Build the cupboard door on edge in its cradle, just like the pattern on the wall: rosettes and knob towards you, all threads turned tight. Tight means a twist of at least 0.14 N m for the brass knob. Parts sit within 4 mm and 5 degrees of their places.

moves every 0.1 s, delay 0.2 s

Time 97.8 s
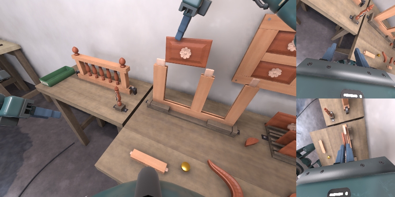C542 R528537370474596511543502590005e579516307 L422584322543579544590464475058e382585239 E500542

R505510498502500504500
R504509498
R501507499
R500506499500500501500
R500506499
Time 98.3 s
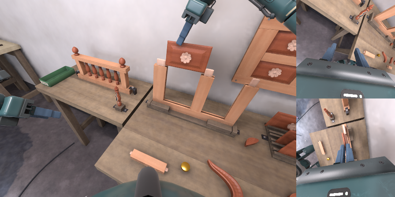C542 R529540369470595512543502590005e585519306 L422584322543579544590464475058e382585239 E500542

R501506500
R500506500
hold
hold
hold
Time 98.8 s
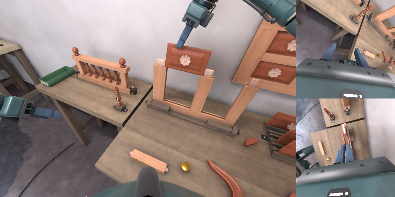C542 R529542369469594513543502590006e587521306 L422584322543579544590464475058e382585239 E500542

hold
hold
R500501501
R501498500
R502497499
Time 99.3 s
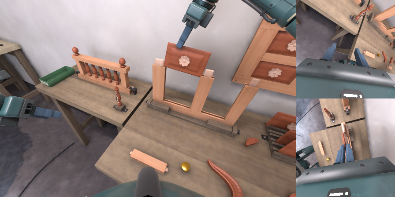C542 R529542369469594513543502590005e587521306 L422584322543579544590464475058e382585239 E500542

R502496499
R502498499
hold
hold
hold
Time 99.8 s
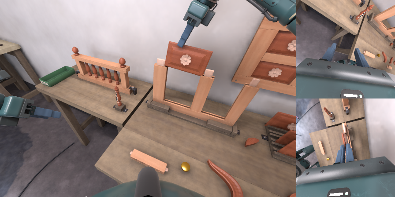C542 R530542368469594512543502590005e587521306 L422584322543579544590464475058e382585239 E500542

R500494500
R500488500
R500483500
R500483500
R499485501500500498500
R499488501500500496500
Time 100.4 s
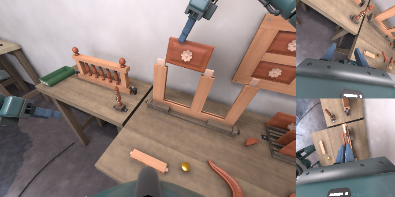C542 R530536368469594512543502590005e585518306 L422584322543579544590464475058e382585239 E500542

R498493502499500494500
R497497502498500493500
R497499502498500493500
R498500502499501493500
hold
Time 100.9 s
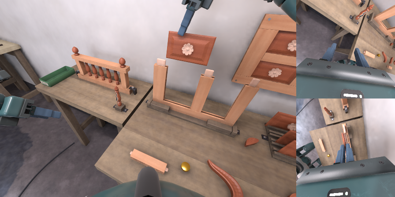C542 R529532369479597510543500590005e576513307 L422584322543579544590464475058e382585239 E500542

hold
R500500500
hold
hold
hold
hold
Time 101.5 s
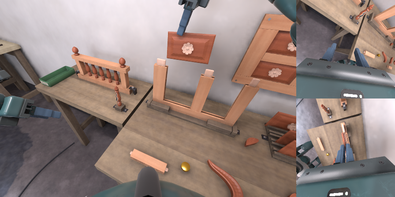C542 R529532370482598510544498590005e574512307 L422584322543579544590464475058e382585239 E500542

R500500499499499500500
R500501499498499500500
R499504500
R499506500
R500507500
R500506500
R499505501
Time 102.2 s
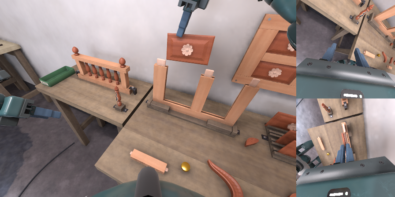C542 R528534369482598509543500590005e574513307 L422584322543579544590464475058e382585239 E500542

R498502501
R498502501500500501500
R499502500
R501503500
R501503499
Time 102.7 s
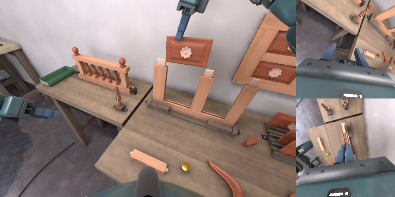C542 R528536370481598509543500590005e575514308 L422584322543579544590464475058e382585239 E500542

R501505499501500501500
R502506499502500502500
R503506499501500503500
R503506498501500503500
hold
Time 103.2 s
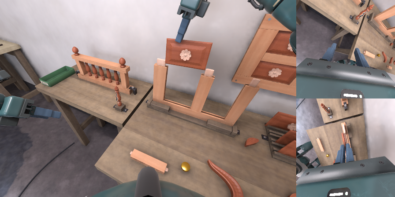C542 R529539369479597510543499590005e579516307 L422584322543579544590464475058e382585239 E500542

hold
hold
R500500500
hold
hold
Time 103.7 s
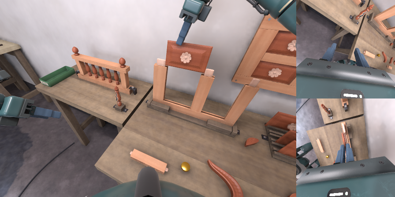C542 R529540369477597511543500590005e581517307 L422584322543579544590464475058e382585239 E500542

hold
R500500501501500500500
R501501501
R501503501501500500500
R500504500
R500504500
R500504500
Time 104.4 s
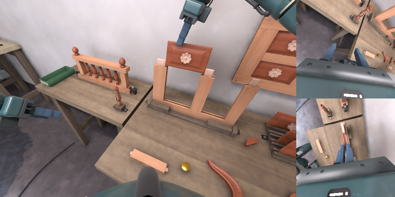C542 R529541369477597512543499590005e582518307 L422584322543579544590464475058e382585239 E500542

R500504500
R500504500
R500504500
R500504500
hold
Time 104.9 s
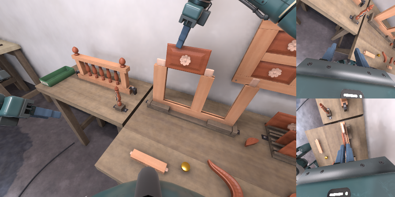C542 R529543369477597512543499590005e583519307 L422584322543579544590464475058e382585239 E500542

hold
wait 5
R500506500
R500512499
R500519499
R501523500
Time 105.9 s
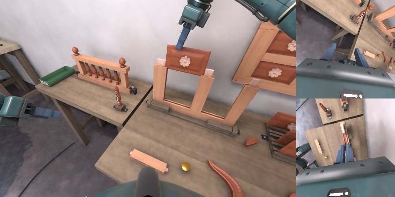C542 R529545369477597512543499590005e584521307 L422584322543579544590464475058e382585239 E500542

R501525500
R500525500
R500524500
R500524499
R500524499
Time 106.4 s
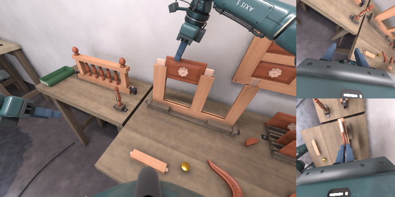C542 R529557369477597512543499590005e587527307 L422584322543579544590464475058e382585239 E500542

R500525500
R500525500
R500524500
R500524499
R500524499
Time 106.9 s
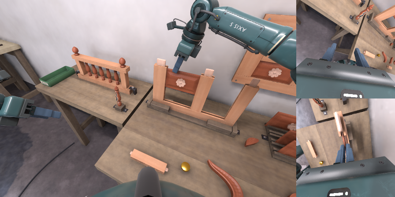C542 R529570369477597512543499590005e590534307 L422584322543579544590464475058e382585239 E500542

R500524500
R500524500
R500525500
R500524500
R500520500500499500500
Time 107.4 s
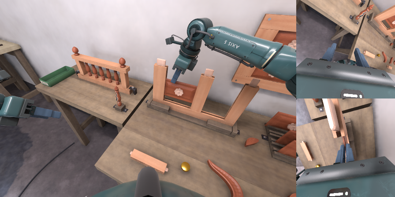C542 R529583369477597512543499590005e591540307 L422584322543579544590464475058e382585239 E500542

R500515500
R500509499
hold
hold
hold
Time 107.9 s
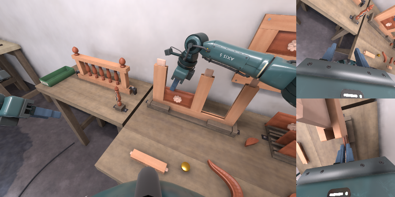C542 R529591369477597512542499591005e592543307 L422584322543579544590464475058e382585239 E500542

R500500500499500500519
hold
R500500500
hold
hold
hold
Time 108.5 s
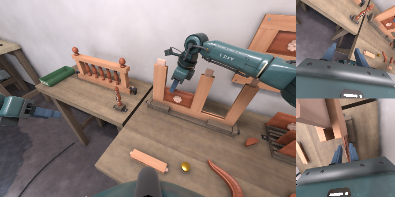C542 R529591369477597511542499591024e591543307 L422584322543579544590464475058e382585239 E500542

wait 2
R500490500 L508502501501505500494
R500479500 L519504503502511500500
R500468500501501501500 L532506504504519501500
R502464496500503501500 L542507504506526501500
R508463485499511504500e519482490 L549508503507531501500e509505529
R514466473499521508500 L552509501508534501500e514508534
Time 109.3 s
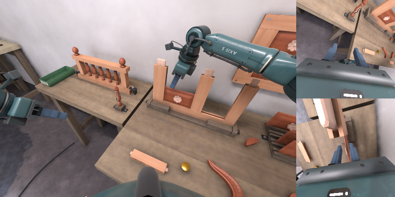C542 R529582369476596512543499590024e592538307 L431586323551577538584467457052e382585245 E500542

R521469462499530511500 L553509497509535502500e519510535
R524471457498534513500 L551509494509534502500
R527474455497535514500 L548510491509534502500
R529479457496535515500 L544511489509534502500
R533485460495535517500 L540513486509534502500
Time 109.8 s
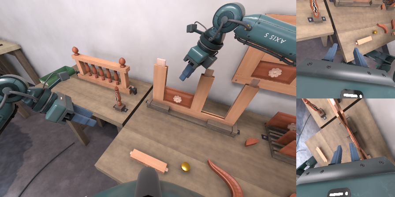C542 R538565352468592523577511563024e614534291 L458591322564576513544479413052e391589262 E500542

R537491464495534518500 L536515484509534503500
R544505472494532519500 L531518483509534503500
R548518481494529518500 L526520482509533503500
R545530494495522514500 L520523483507529503500e511500513
R539535504497514509500 L516525485505522503500e506498508
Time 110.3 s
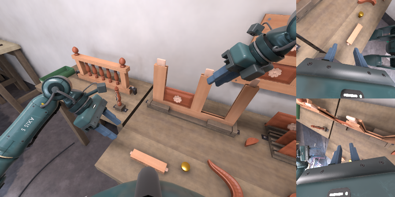C542 R558562335459583538591542508024e633538260 L477599315560579487485495401052e402592274 E500542

R529532509498508505500 L511524490503512502500
R519523507499505503500 L509519494
R509512503 L505511497500501500500
R503504501
hold
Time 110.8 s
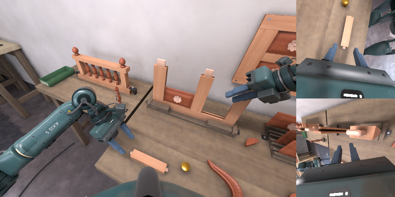C542 R574576336456579543584553488024e636541248 L484610309552582477459500409052e404593275 E500542

L499500501
hold
hold
L500500500
hold
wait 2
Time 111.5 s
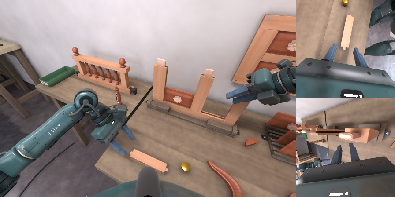C542 R574576336456579543584553488024e636541249 L484610309552582476459500409052e404593275 E500542

L504508498
L508516497500499500500
L512522495
L513522495
L513521494
L511517495
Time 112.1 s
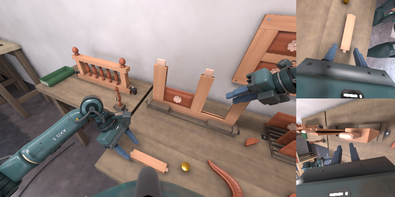C542 R574576336456579543584553488024e636541249 L488618308552582477460500408052e407596273 E500542

L507511497
hold
hold
L500499500500500500460
L500499500500500500460
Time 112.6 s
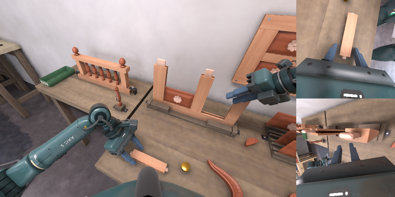C542 R574576336456579543584553488024e636541249 L492623306552582477460500408052e408598271 E500542

L500500500500500500460
L500500500500500500460
hold
hold
hold
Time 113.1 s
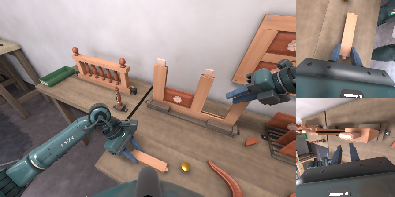C542 R574576336456579543584553488024e636541249 L492623306552582477460500408031e408598272 E500542

hold
R499492500500495499520 L500492500
R498483500500489499500 L500483500
R495471499501481498500 L500472501501500499500
R493464498502474497500 L502466504504501499500
R486459499503469497500 L507460512511503497500e506492516
R480460501504466498500 L512456520518504495500e509491519
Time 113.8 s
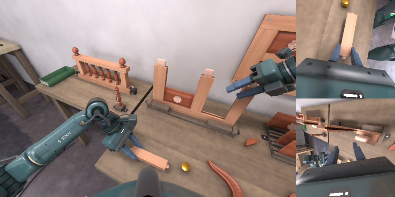C542 R572566336449580532586550510044e635540254 L492613307553582479460502409031e408595275 E500542

R471465503505465499500e484488542 L516453527525505493500
R463470504505466501500e480490545 L518450530528506492500
R455476505506466503500e475492547 L519449531530506493500
R449482507506467505500 L519448532531506494500
R445488509506469506500 L519448532531505496500
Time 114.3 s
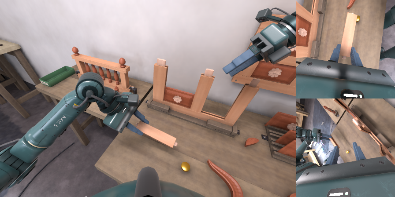C542 R556548337438579504563547562044e626535276 L500588320561579509454544423031e413589286 E500542

R444493509506472507500 L518447532531505497500
R449500507505477506500 L517451529530504499500
R456504504504483505500 L515456526527503499500
R468509501502491503500 L512466520520502499500
R481511498501497502500 L508477513513501500500
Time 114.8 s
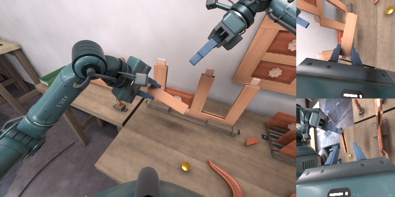C542 R529545340434573481524544587044e608535297 L509562336565563543451577461031e419577298 E500542

R492508498 L504488506507501500500e505498503
hold
R500501500
hold
hold
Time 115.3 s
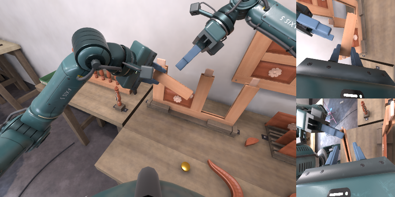C542 R524549340434572479520544588044e606537298 L511556340566557549450582471031e421575300 E500542

hold
hold
R495504498501501500500
R490510495501502499500
R486515494
R485516494501501500500
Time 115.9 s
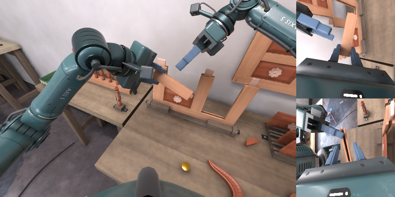C542 R523550339434572481521543588044e606538298 L511556340566557549450582471031e421575300 E500542

R486516495
R489513497
R493507498
R497503499
hold
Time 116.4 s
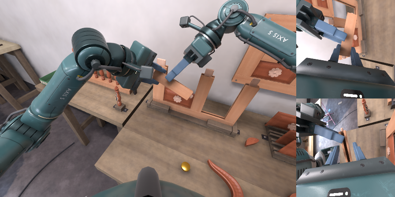C542 R516557337434573482523542588044e606541299 L511556340566557549450582471031e421575300 E500542

R500500500500500500460
R500500500500500500460
R500500500500500500461
hold
hold
